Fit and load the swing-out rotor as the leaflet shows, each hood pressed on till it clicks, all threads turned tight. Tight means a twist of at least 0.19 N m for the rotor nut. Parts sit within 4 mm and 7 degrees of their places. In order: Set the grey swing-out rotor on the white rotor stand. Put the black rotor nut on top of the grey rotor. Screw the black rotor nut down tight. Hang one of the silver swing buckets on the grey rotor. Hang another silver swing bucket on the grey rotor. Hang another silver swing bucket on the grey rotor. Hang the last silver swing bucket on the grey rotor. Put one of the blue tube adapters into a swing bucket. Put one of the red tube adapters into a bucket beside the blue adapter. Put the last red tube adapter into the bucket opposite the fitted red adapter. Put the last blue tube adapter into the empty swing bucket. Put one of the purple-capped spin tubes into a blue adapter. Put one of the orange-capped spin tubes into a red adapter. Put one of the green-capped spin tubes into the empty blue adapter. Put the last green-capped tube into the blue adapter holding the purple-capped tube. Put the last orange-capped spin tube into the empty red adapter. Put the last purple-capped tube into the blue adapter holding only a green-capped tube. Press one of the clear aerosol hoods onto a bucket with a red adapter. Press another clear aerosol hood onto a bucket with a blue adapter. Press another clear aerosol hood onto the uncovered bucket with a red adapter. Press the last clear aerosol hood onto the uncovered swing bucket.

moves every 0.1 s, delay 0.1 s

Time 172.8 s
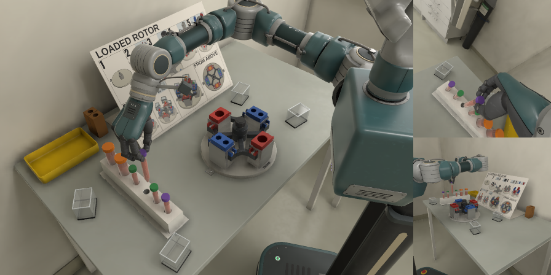C545 R461647386500600500450500413014t515530624i524559625m506560626r490540558l479539553e528600467

R548480537500499500500r500501499l500501499e544497537
R551489538e550503537
R552494538500499499500e554506534
R552497538r500501499l500501499e557508530
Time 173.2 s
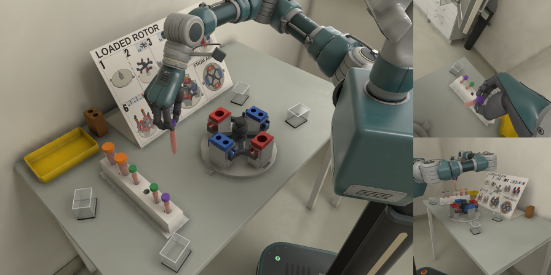C545 R480637402499600500451499413014t515530624i524559625m506560626r490542557l478541552e547598482

R551499537500499499500e559512526
R545504533e554513519
R537508527
R523511517
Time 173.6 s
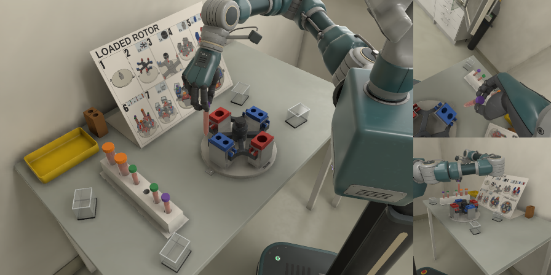C545 R501637418499600499451499413014t515530624i524559625m506560626r490542556l478542551e571602493

R512512508
R504508501
R501503499
R501500499
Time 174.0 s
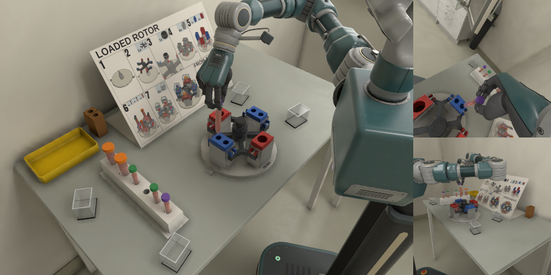C545 R508641423500600499451499413014t515530624i524559625m506560626r490542556l478542551e580605495

hold
hold
hold
hold
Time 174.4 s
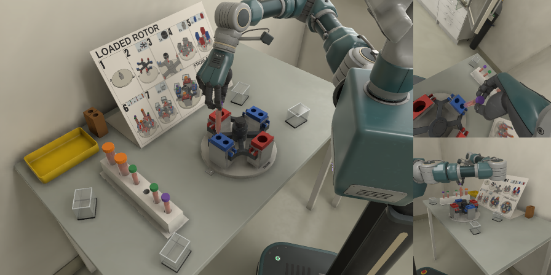C545 R508641423500600499452500413014t515530624i524559625m506560626r490542556l478542551e580605495

hold
hold
hold
R501505498
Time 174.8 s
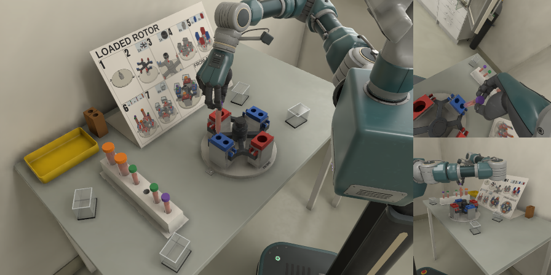C545 R508641423500600499451500413014t515530624i524559625m506560626r490542556l478542551e580605495

R501509497
R501511497
R501511498
R501513499
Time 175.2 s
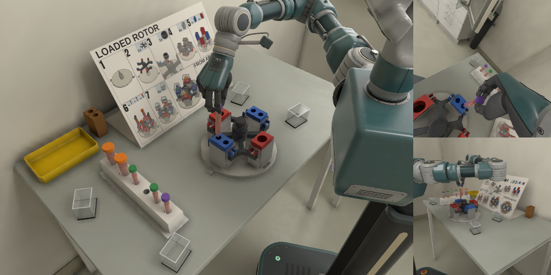C545 R508644422500600499451500413014t515530624i524559625m506560626r490542556l478542551e580606495

R501516499
R501523498
R501530498
R500531499
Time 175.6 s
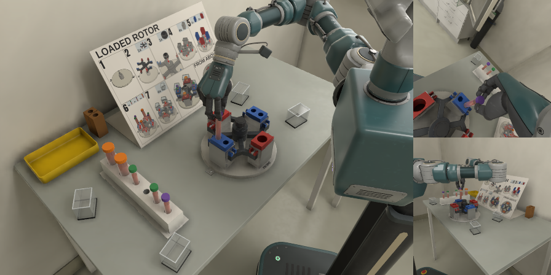C545 R508654422501600499452500413014t515530624i524559625m506560626r490542556l478542551e581609496

R500529499
R501522499t500512496r500501500e501504499
R501515498e501500500
R501507499
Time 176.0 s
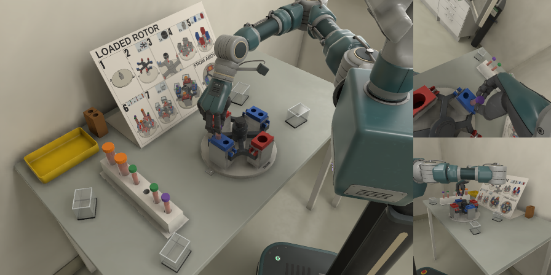C545 R508664422501600499452500413014t515530624i524559625m506560626r490543556l478542551e581612496

hold
hold
hold
hold
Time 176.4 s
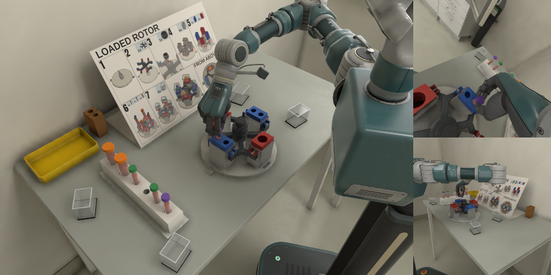C545 R508666422500600499452500413014t515530624i524559625m506560626r490543556l478542551e581611496

hold
hold
hold
hold
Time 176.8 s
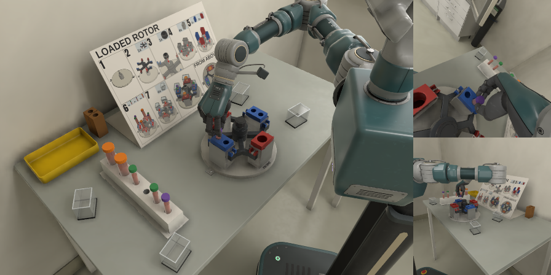C545 R508666422500600499452500413014t515530624i524559625m506560626r490543556l478542551e581611496

hold
hold
hold
hold
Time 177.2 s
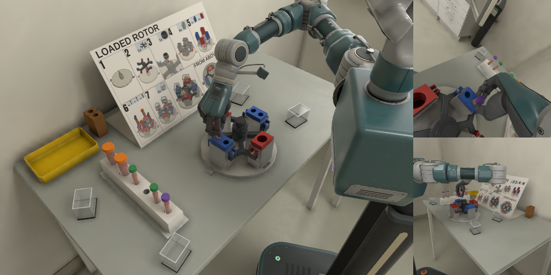C545 R508666422500600499451500413014t515530624i524559625m506560626r490543556l478542551e581611496

hold
hold
hold
hold
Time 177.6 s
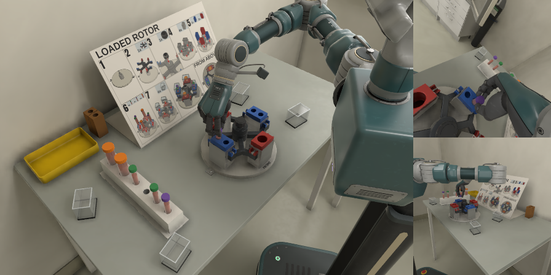C545 R508666422500600499451500413014t515530624i524559625m506560626r490543556l478542551e581611496

hold
hold
hold
hold
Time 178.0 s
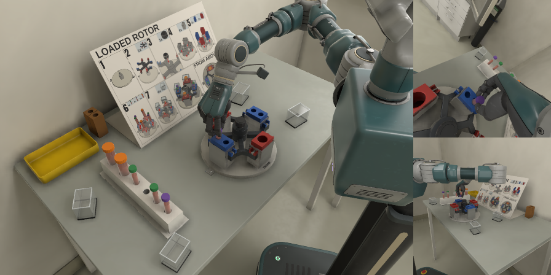C545 R508666422500600499451500413014t515530624i524559625m506560626r490543556l478542551e581611496

hold
hold
hold
hold
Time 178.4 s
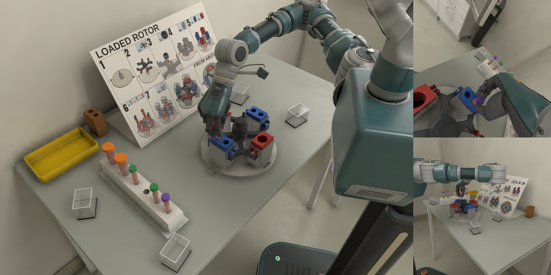C545 R508666422500600499451500413014t515530624i524559625m506560626r490543556l478542551e581611496

hold
hold
hold
hold
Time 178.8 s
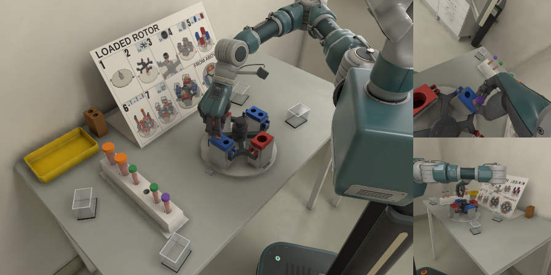C545 R508666422500600499451500413014t515530624i524559625m506560626r490543556l478542551e581611496

hold
Rt501511497i498494498m500493497
hold
hold
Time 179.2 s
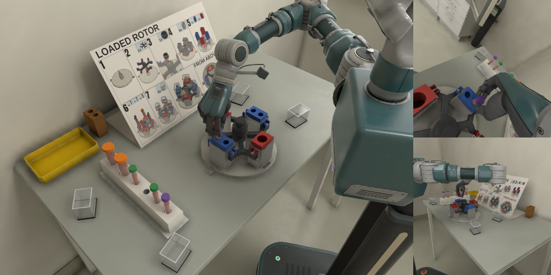C545 R508666422500600499451500413014t515530624i524559625m506560626r490543556l478542551e581611496

hold
hold
hold
hold
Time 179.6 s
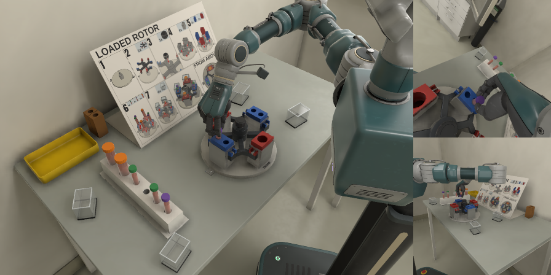C545 R508666422500600499452500413014t515530624i524559625m506560626r490543556l478542551e581611496

hold
R500499499t500506498i499497499m500496498
Rt500501500i500499500m500499500
R500498499t500499500i500501500m500501500
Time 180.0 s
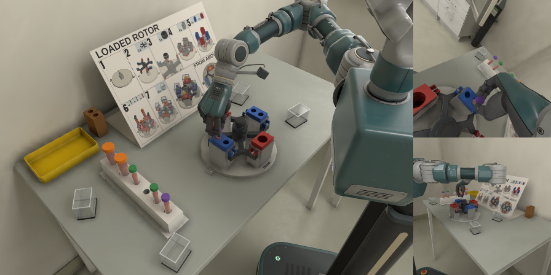C545 R508666422500600499452500413015t515530624i523559625m506560625r490543556l478542551e581611496

R500496499t500499500i500502500m500502500
R500490498t500498500i500502500m500502500
R498483498t500501500i500499500m500499500
R488479494500499500500t500496500i500504500m500505500
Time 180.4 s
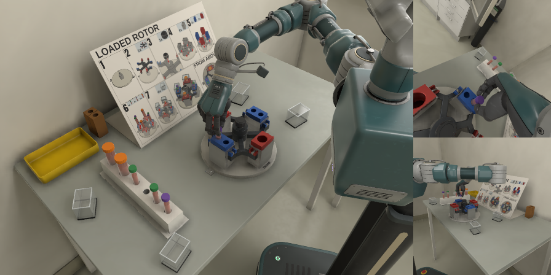C545 R507664422500600500451500413019t515528624i524562626m506562626r490543556l478542551e581611496

R475479490500497500500t500491500i500512500m500512500r500500503l500499501
R457483485500496500500t500485500i500517500m500517500r500498506l501498505
R445489481501495500500i500515500m500514500r500498504l500498504
R440494479501494500500t500493500r500498506l501499506e441495477
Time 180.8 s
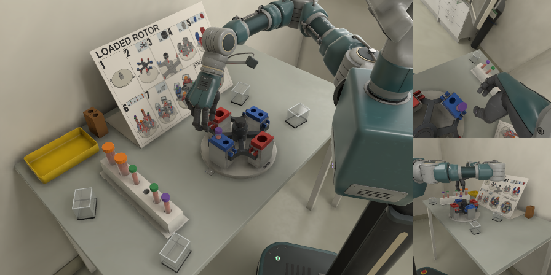C545 R494655418500600499455500411043t515517624i524575626m506575626r490542560l478540553e562608491

R439497479500493501500r500499505e443497472
R439498479500493501500l501500504e446501468
R439500479500493501500l500500502e445504461
R439504479500493501500e448507456
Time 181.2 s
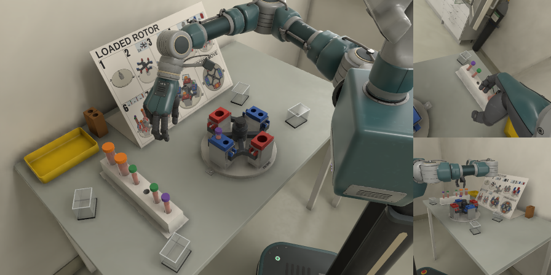C545 R467654409501600500465500406052t515513624i524580626m506580626r490540565l479539559e537608477

R441507480500494501500e452509452
R450511483500495501500e462509455
R461514487500497501500
R477516492
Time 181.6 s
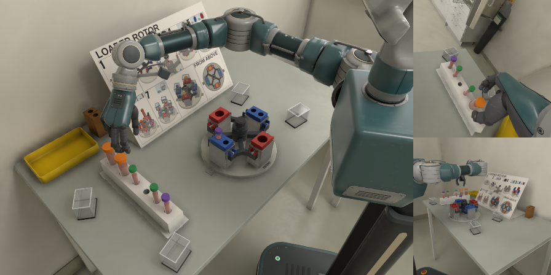C545 R446657402501600499472500404053t515513624i524580626m506580626r490541566l479539559e523610462

R491515496501499501500
R498509499
hold
hold
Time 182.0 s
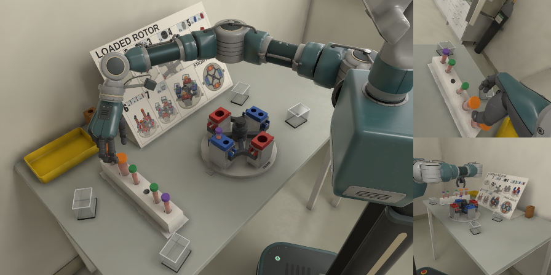C545 R439663401500600500474500403053t515513624i524580626m506580626r490541566l479539559e518614455

hold
hold
hold
R501503499t500504500i500496500m500496500
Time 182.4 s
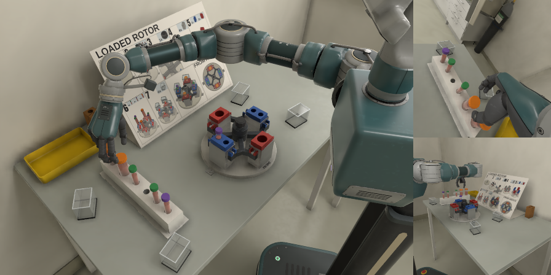C545 R439663401500600500474500403053t515513624i524580626m506580626r490541566l479539559e518614455

R500508499t500505500i500495500m500494500
R500514498t500505500i500495500
R500516498t500504500i500494500m500494500
R501514498t500504500i500494500m500494500
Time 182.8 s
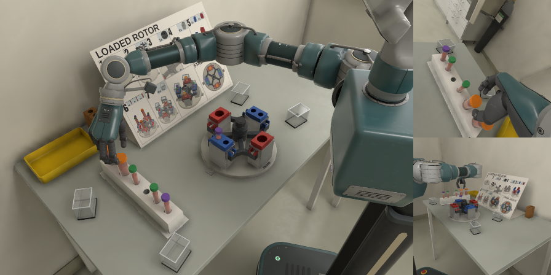C545 R439666401500600500474500403044t515517624i524576626m506575626r490541566l479539559e518615454

R501509499t500504500i500494500m500494500
Rt500504500i500494500m500494500
R501501499t499504500i500494500m500494500
Rt499504500i500494500m500494500
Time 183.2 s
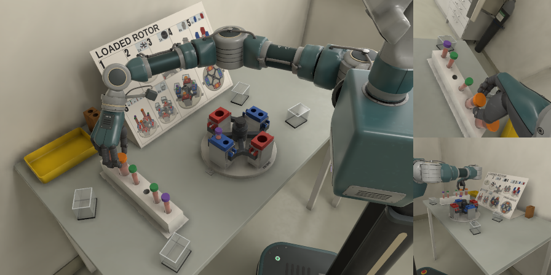C545 R439671401500600500474500403032t516521624i524569626m506568626r490541566l479539559e518618454

Rt500501500i500498499m500498499
Rt501508499i499496499m500497498r500500499
Rt502515497i499494498m500494497r500500497l500500497
Rt502519495i499492498m500492497l501500497
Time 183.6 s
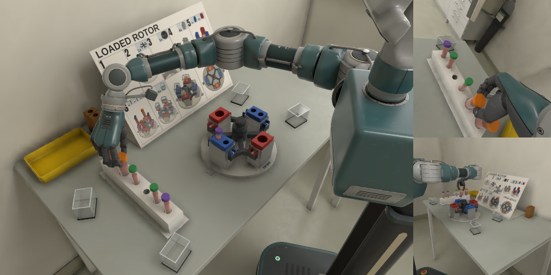C545 R439671400500600500474500403029t515521625i524566626m506565626r490541566l479539559e518618454

R501497498r500500497
R501489498t501518495i499490497m500490496r500500497l501501498
R501478499m500490497l500500498
R501468499r500500497l500500498e500483500
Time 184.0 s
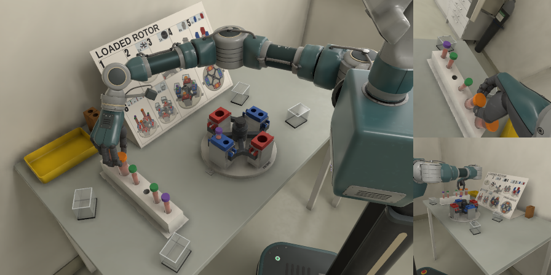C545 R439669400500600500474500403027t516524624i524566626m506565625r490540562l479540556e518617454

R503460500t501518496r500500497l500500498e499479500
R508456504500499500500e503479505
R517456510500498500500r500501498l500501498e510479514
R532461521500496500500e520483528
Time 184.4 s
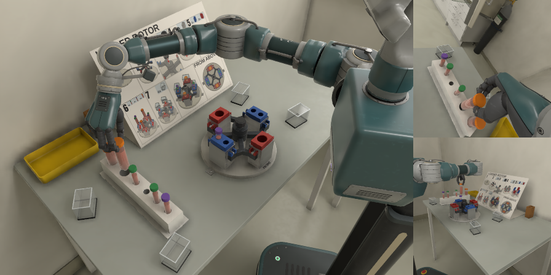C545 R440653401500600500475500403027t516523624i524565625m506564626r491540559l479540553e519609456

R545467530500495500500e531487539
R552476536500494500500r499501499l500501499e538495543
R556484537499493499500e542498541
R557491538500492499500
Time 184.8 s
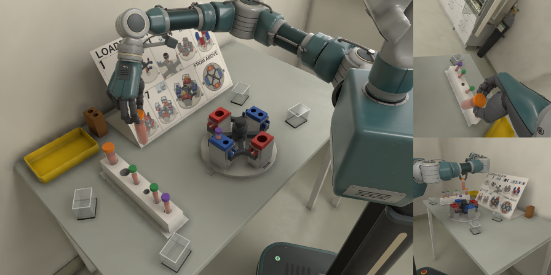C545 R456639413499600500481500402027t516523624i524565625m506564626r490541557l478541552e532603471

R557494538500492499500r500501499
R557496538500493499500
R557498538500493499500
R557500538500493499500e553505523
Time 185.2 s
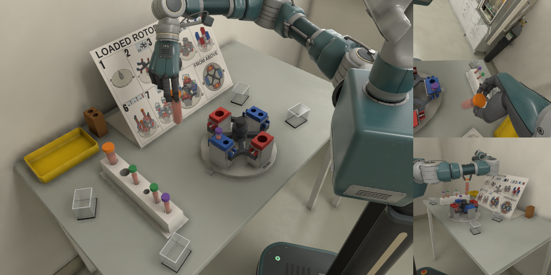C545 R480636430499600500492500400027t516523624i524565625m506564626r490542556l478542551e552605486

R554502536500494499500e554504519
R547504531500495499500
R538508524500496499500
R524511515
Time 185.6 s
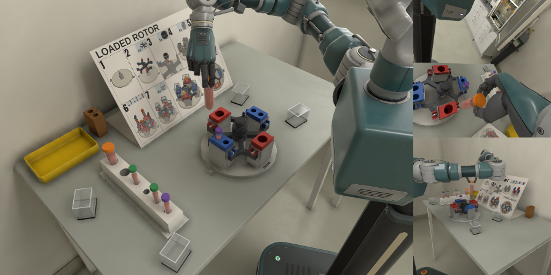C545 R505638447500600500501500400027t516523624i524565625m506564626r490543556l478542551e578608495

R512511507
R504507502
hold
hold
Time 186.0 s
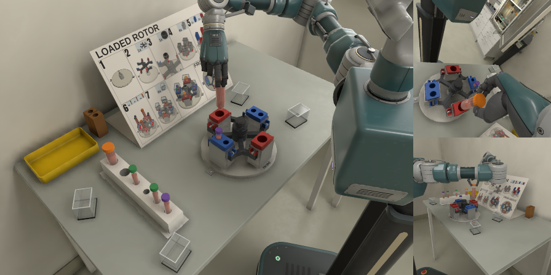C545 R509641450500600499502499400027t516523624i524565625m506564626r490543556l478542551e581609496

hold
hold
Rt502519495
hold
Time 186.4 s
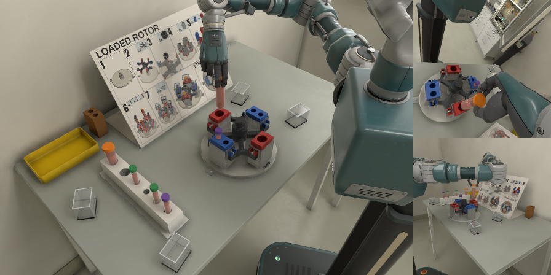C545 R509641450500600499502499400027t516523624i524565625m506564626r490543556l478542551e581609496

hold
hold
R500504498
R499509498
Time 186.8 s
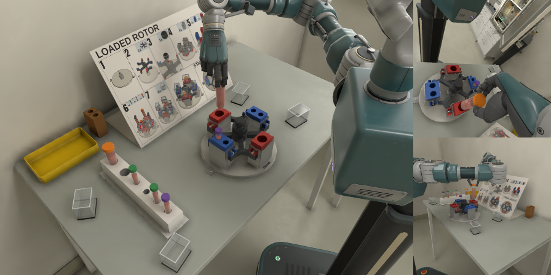C545 R509641450500600499502499400027t516523624i524565625m506564626r490543556l478542551e581609496

R499511498
R500511498
R501513498
R501516499
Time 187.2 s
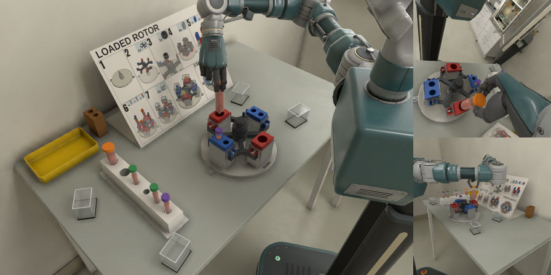C545 R509646450500600499502499400027t516523624i524565625m506564626r490543556l478542551e581610496

R501523499
R501529498
R501531498
R501529498
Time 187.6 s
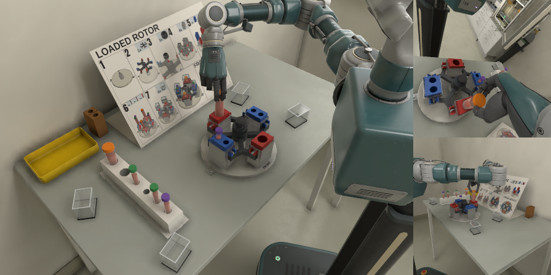C545 R509656449500600500502500400027t516523624i524565625m506564626r490543556l478542551e582612496

R502522498
R502515498
R501507499
hold
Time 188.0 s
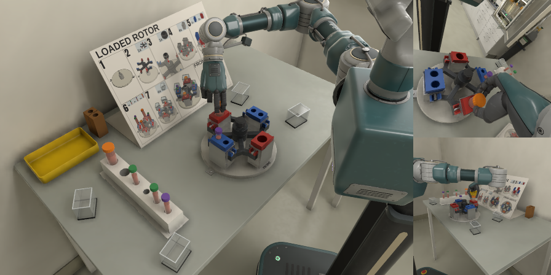C545 R509666449500600500502500400027t516523624i524565625m506564626r490543556l478542551e583615496

hold
hold
hold
Rt501514497i498493498m500493497
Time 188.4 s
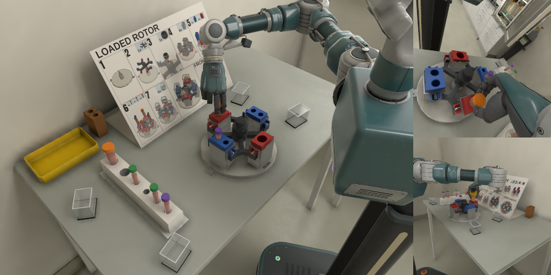C545 R509666449500600500502500400027t516523624i524565625m506564626r490543556l478542551e583615496

R501498498t500505499i499498499m500498499
R501497498t500499500i500501500m500501500
R501496499t500499500m500501500
R500491499t500498500i500502500m500502500
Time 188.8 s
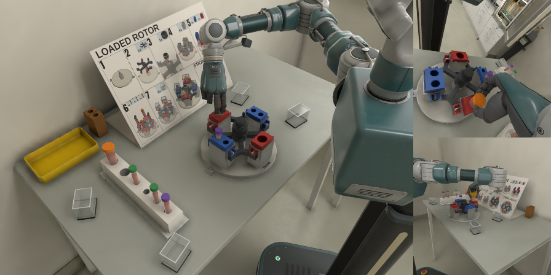C545 R509666449500600500502500400029t516522624i524566625m506565626r490543556l478542551e583615496

R499486498t500501500i500501500m500501500
R492485490t500497500i500503500m500503500
R483487481500501500500t500498500i500505500m500505500r500499501l500499501e479494498
R470491470500503500500t499500500i500504500m500506500r500499504l500499504e467494495
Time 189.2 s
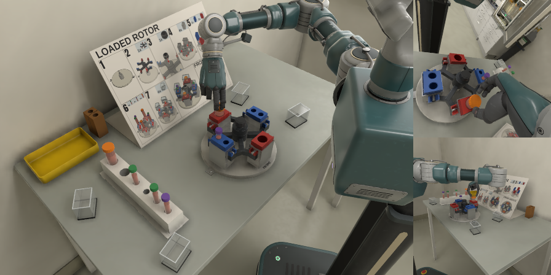C545 R508661448500600499502499400032t516521624i524568625m507567626r490543556l478542551e581614496

R461494461501505500500l500499503
R457496456501506500500t499502500m500501499r500499507l501499505
R456497454500507501500l501499504
R456498454500508501500r500499505l501499504e453498480
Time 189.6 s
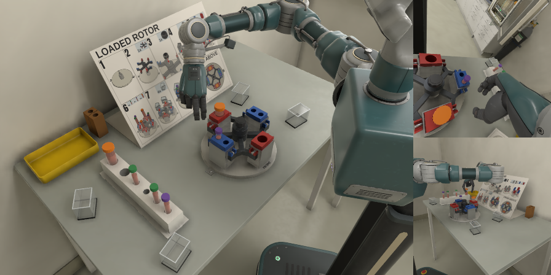C545 R492658433501600500496500400037t515520624i524572625m507573626r490541561l478540555e563612491

R456499455500508501500r500500502e453497475
R455500455500508501500i499500500r500500501e455498472
R455501455500508501500r500500501l500500501e456497468
R456502455500507501500e458499465
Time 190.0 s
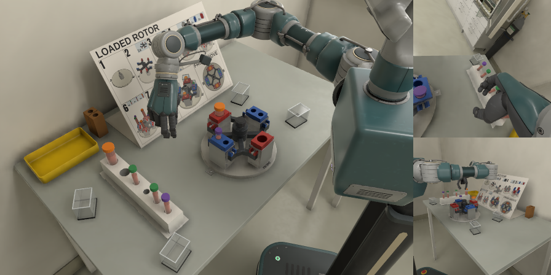C545 R473658414501600500485500401036t515521624i524572625m506572625r490540565l479539559e543611481

R458502456500506501500e460501462
R463505462500505501500e467503464
R470506470500504501500e473503468
R481509481e484506479
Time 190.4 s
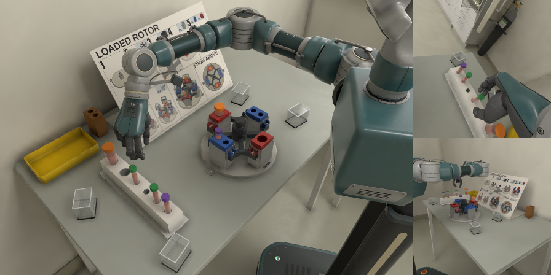C545 R455659396501600500476500403036t515521624i523572625m506572625r490540566l479539560e526611465

R490509489e491505488
R497507496
R500502498
hold
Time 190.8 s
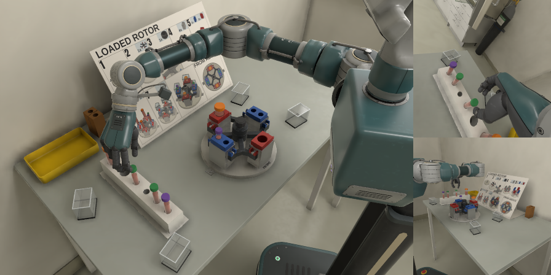C545 R449662391500600500474500403036t515521624i523572625m506572625r490540566l479539560e521612459

hold
hold
hold
R500503499
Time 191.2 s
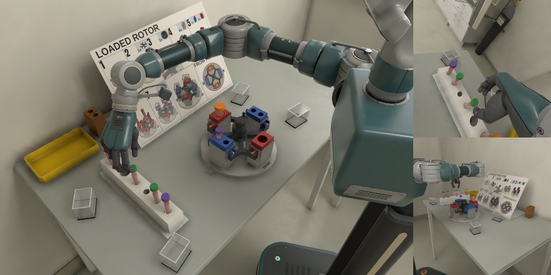C545 R449663391500600500474500403036t515521624i523572625m506572625r490540566l479539560e521612459

R500508499t500503500i500497500m500498500
R500514499t500505500i500495500m500496500
R500516500t500505500i500495500m500496500
R501514499t500505500i500495500m500496500
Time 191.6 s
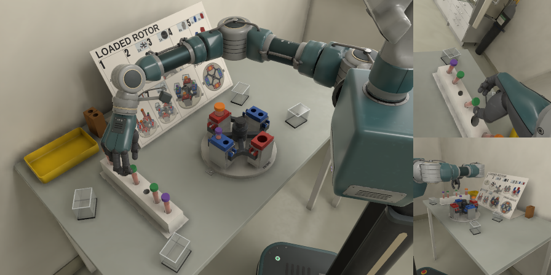C545 R449666391500600500474500403032t515523624i523570625m506570625r490540566l479539560e521614459

R501510499t500504500i500495500m500496500
R501505498t500504500i500495500m500496500
Rt500504500i500495500m500496500
Rt500504500i500495500m500496500
